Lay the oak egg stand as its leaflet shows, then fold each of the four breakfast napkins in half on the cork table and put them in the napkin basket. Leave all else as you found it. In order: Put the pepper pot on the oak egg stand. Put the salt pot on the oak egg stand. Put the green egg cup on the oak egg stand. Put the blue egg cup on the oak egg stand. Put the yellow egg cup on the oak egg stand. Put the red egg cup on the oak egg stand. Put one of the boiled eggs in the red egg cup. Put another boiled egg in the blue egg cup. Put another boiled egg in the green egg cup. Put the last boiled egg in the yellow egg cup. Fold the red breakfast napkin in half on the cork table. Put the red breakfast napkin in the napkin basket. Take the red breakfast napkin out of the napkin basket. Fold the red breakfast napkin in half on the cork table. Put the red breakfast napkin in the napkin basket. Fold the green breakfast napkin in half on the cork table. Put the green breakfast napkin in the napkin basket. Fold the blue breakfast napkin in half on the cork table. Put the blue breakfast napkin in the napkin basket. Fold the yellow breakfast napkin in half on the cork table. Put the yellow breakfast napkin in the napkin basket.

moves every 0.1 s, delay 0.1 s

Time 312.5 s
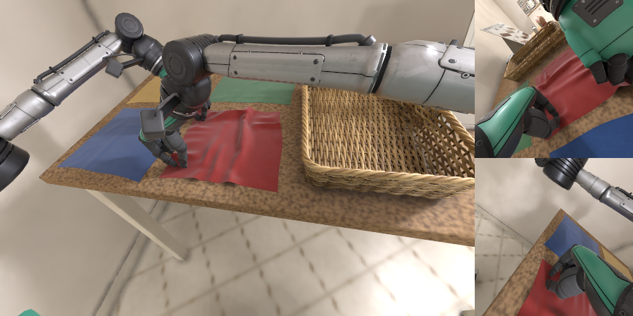C547 R455570318500600500403500523001t515532625i517553624m506544573r490540565l479539559e550523271 L463571356500600500403500523000t515458622i516446624m506456567r490460559l479460554e396537296 E522528

Rt500500501l500500502 Lm500499498l500499499
Ri499507502 Lt500501500i500502499m500499500r499498500
Li500502500m500500502r499499501l500500501
R499502500i499503501 L498501501t500503500i500501500m500501504r500500502l501501502
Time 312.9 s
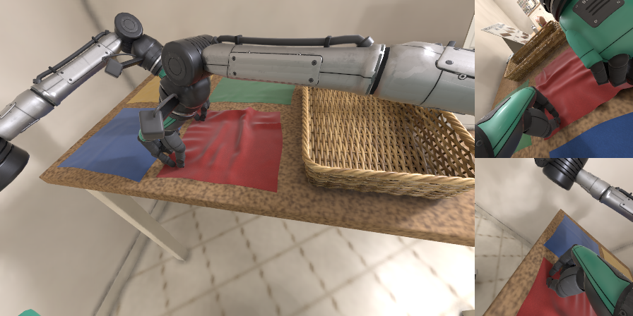C547 R454570318500600500403500523000t515536624i516556625m506544574r490540566l479539560e549523271 L463571356500600500403500523000t515459623i516445624m507455565r490458558l478459552e396537296 E522528

R499499500 L498498501t500503501m500501504r500501503l501501503
R500494500t501500500 L499494501i500501500m500501504r500501503l501501503
R500488500 L501487500t500503501i500496501m500500505r500501505l500501505
R501488499i500499500 L502487499m500500505r500501505
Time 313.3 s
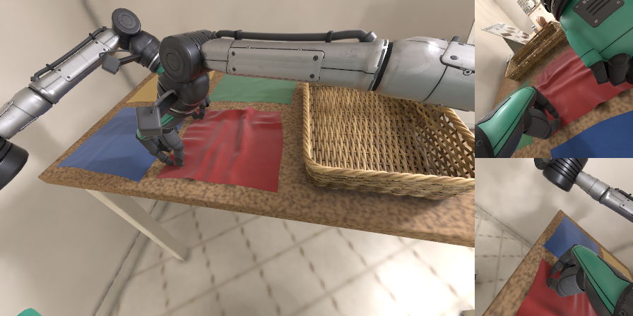C547 R454569318500600500403500523000t515536625i516558626m506544574r490540566l479539560e550522271 L463569356500600500403500523000t515462624i516446625m507457570r490459562l479460556e397536296 E522528

Ri500499500 Lm500500503r500501503l500501502
R500499500 L500499500m500500502r500500502l500500501
hold
hold
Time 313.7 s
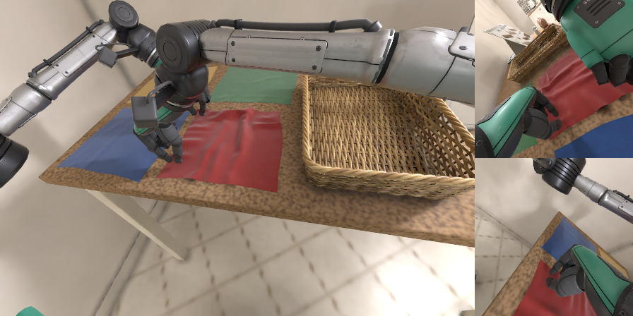C547 R454566318500600500403500523000t515536625i516557626m506544574r490540566l479539560e550521271 L463567356500600500403500523000t515464624i516442626m507457574r490460566l479461559e397536296 E522528

hold
R506494498t500498500i500502500 L506494498t500503501i499497500
R512490497t499492500i499507500 L513490497t500509500i499492499
R517492497t499487500i499513500e517494497 L518492496t500514500i499487500
R519497496t500485500i499515500e518495497 L520497495t500514500i499486500
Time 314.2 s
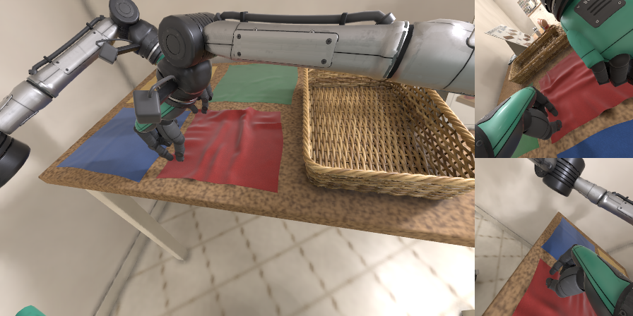C547 R457564317500600500403500523002t515534625i516559626m506544574r490540566l479539560e552520270 L466565356500600500403500523004t515467625i516439625m507456574r490460566l479461559e398535297 E522528

R520500496e519497497 L520500495
R519500495 L520500495e506496505
R519499495 L520499496i500499500e506497504
R519498496 L520498495
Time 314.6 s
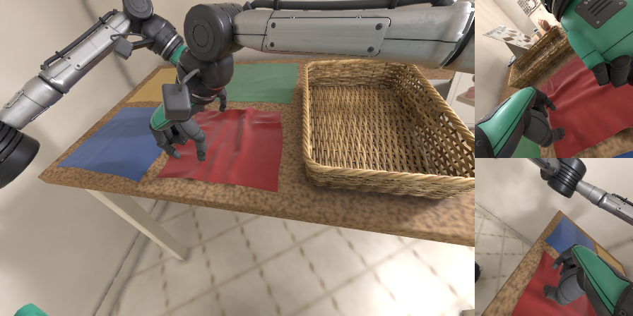C547 R465563315500600500403500523024t515520625i515574626m506544574r490540566l479539560e561519269 L474564353499600500403500523024t515480625i515426625m507456574r490460566l479461559e401534299 E522528

R519500496 L520500495
R519501496 L519501496
R516506496 L517506496
R512511496 L514511496
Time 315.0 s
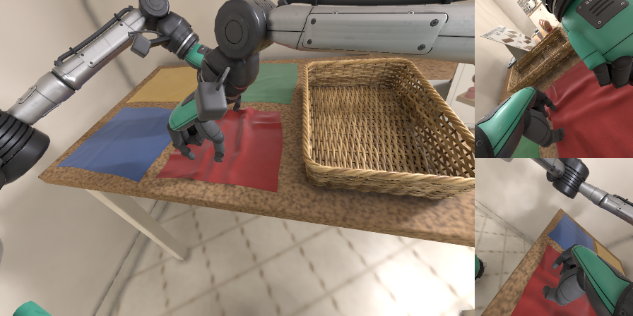C547 R473563313500600500403500523025t515519624i515574626m506544574r490540566l479539560e569519266 L483564352500600500403500523025t515481625i515426626m507456574r490460566l479461559e405535302 E522528

R507514498 L507514498
R503513500 L502514499
R500511499 L500511500
R499508499 L500507500
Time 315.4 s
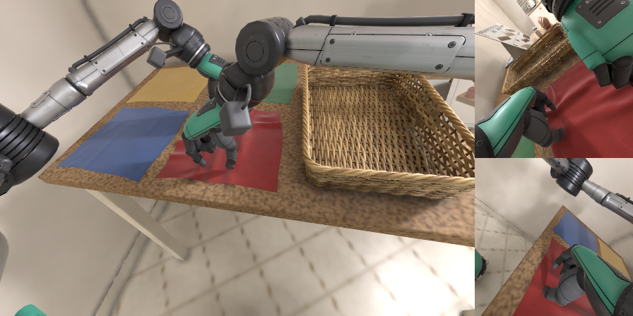C547 R477569313500600500403500523025t515519624i515574626m506544574r490540566l479539560e572522266 L486569350500600500403500523025t515481625i515426626m507456574r490460566l479461559e406537302 E522528

L500504500
hold
hold
Rt500506500i500494500 Lt500494500i500505500
hold
